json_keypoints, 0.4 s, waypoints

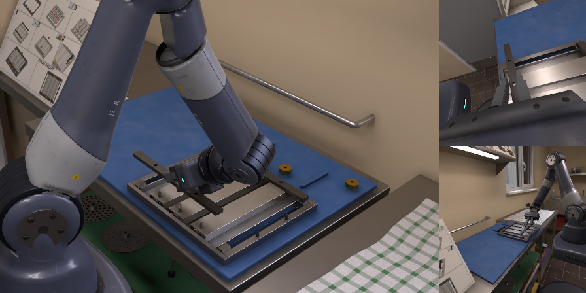R 365 67 96, 1 82 -58, 100 -1 0, 18. Base. Camera -200 -623 694, 60 61 -51, 73 -68 5
{"arm": {"points": [363.7, -30.9, 164.8, 345.7, 67.3, 95.6, 383.5, 67.0, 95.7]}, "base": [0.0, 0.0, 0.000]}

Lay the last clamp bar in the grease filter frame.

{"arm": {"points": [343.9, -71.9, 152.5, 330.2, 26.2, 83.2, 357.9, 26.1, 83.2]}}
